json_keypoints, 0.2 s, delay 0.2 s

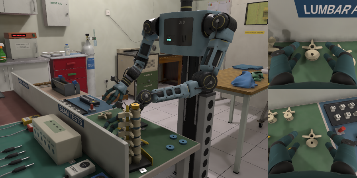R 434 -207 90, 71 -14 -69, -19 -98 0, 76, tips 19 -46 131, 19 46 131, -19 46 131, -19 -46 131. L 627 104 62, 81 -1 -59, -1 -100 0, 66, tips 19 41 131, 19 -41 131, -19 -41 131, -19 41 131. Base. Camera 1064 781 484, -61 -74 -26, -77 64 0
{"right": {"points": [348.9, -190.2, 173.2, 443.2, -159.4, 90.3, 424.9, -253.9, 90.2], "thumb": [18.6, -46.0, 130.9], "index": [18.6, 46.4, 130.9], "middle": [-18.6, 45.8, 130.7], "ring": [-18.6, -45.8, 131.0]}, "left": {"points": [530.4, 105.2, 132.6, 626.8, 60.4, 62.2, 628.1, 146.7, 61.9], "thumb": [18.6, 41.4, 131.2], "index": [18.6, -41.1, 131.1], "middle": [-18.6, -41.3, 130.8], "ring": [-18.6, 41.1, 131.1]}, "base": [0.0, 0.0, 0.000]}

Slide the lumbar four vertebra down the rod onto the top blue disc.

{"right": {"points": [349.0, -190.2, 173.2, 443.2, -159.6, 90.2, 425.0, -253.6, 90.2], "thumb": [18.6, -45.8, 131.0], "index": [18.6, 46.0, 130.9], "middle": [-18.6, 45.9, 130.6], "ring": [-18.6, -45.4, 131.1]}, "left": {"points": [539.8, 106.4, 103.9, 636.1, 61.3, 33.4, 637.4, 147.8, 33.1], "thumb": [18.6, 41.6, 131.2], "index": [18.6, -41.5, 131.1], "middle": [-18.6, -41.7, 130.8], "ring": [-18.6, 40.9, 131.1]}, "base": [0.0, -0.1, 0.000]}
